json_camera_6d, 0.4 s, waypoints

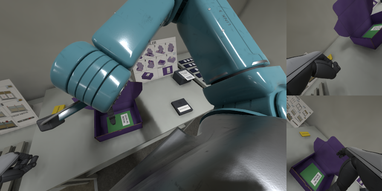R -122 29 332, -2 62 79, -43 -72 55, 96, tips 16 -26 115, 21 119 116, 4 119 117. L -409 254 350, -3 53 85, 25 82 -51, 0, tips 34 -64 102, 21 -42 64, 5 -40 64. Base. Head -39 50. Camera 559, 0 -64 -77
{"right": {"position": [-0.122, 0.029, 0.332], "rotation": [-0.901, 0.332, -0.278, -0.433, -0.715, 0.549], "gripper": 0.096, "thumb": [0.016, -0.026, 0.115], "index": [0.021, 0.119, 0.116], "middle": [0.004, 0.119, 0.117]}, "left": {"position": [-0.409, 0.254, 0.350], "rotation": [0.969, -0.193, 0.154, 0.245, 0.824, -0.510], "gripper": 0.000, "thumb": [0.034, -0.064, 0.102], "index": [0.021, -0.042, 0.064], "middle": [0.005, -0.040, 0.064]}, "base": [0.000, 0.000, 0.000], "head": [-0.678, 0.872]}

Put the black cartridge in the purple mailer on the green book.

{"right": {"position": [-0.082, -0.069, 0.350], "rotation": [-0.712, 0.537, -0.452, -0.702, -0.568, 0.430], "gripper": 0.096, "thumb": [0.016, -0.026, 0.115], "index": [0.021, 0.119, 0.115], "middle": [0.004, 0.120, 0.117]}, "left": {"position": [-0.409, 0.254, 0.349], "rotation": [0.969, -0.193, 0.155, 0.245, 0.824, -0.510], "gripper": 0.000, "thumb": [0.034, -0.065, 0.102], "index": [0.021, -0.042, 0.064], "middle": [0.005, -0.040, 0.064]}, "base": [0.000, 0.000, 0.000], "head": [-0.676, 0.872]}
